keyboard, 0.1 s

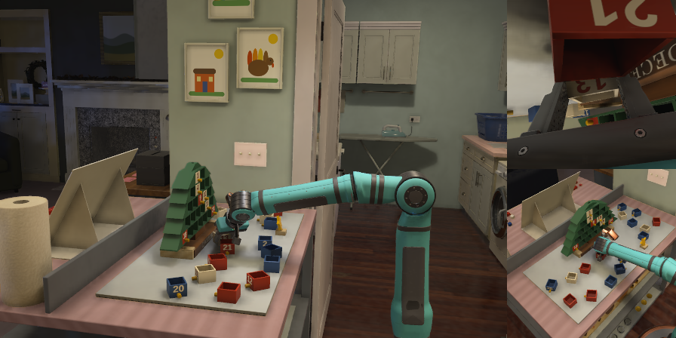R -98 594 1733, -31 71 63, -90 0 -45, 50. Base. Camera 638, 0 19 98, 100 -2 0

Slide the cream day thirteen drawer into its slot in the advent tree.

> d1 r15 x6
